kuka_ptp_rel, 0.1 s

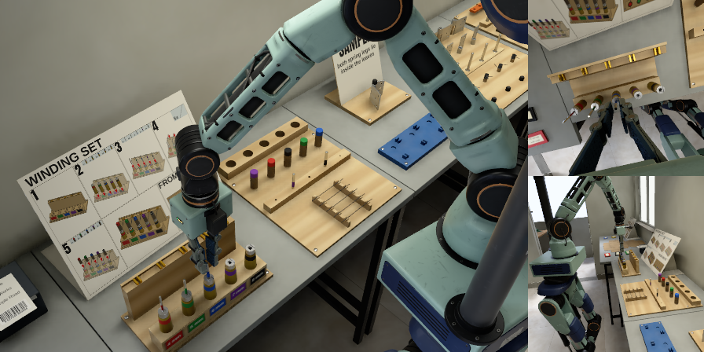R joints -37 38 22 104 -20 41 59, 322 396 161, 1 1 -100, 18 -98 -1, 16. Torso joints 428. Base. Camera -303 677 1049, 60 -39 -70, -54 -84 1

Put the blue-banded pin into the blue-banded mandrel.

GRIP(20.0)
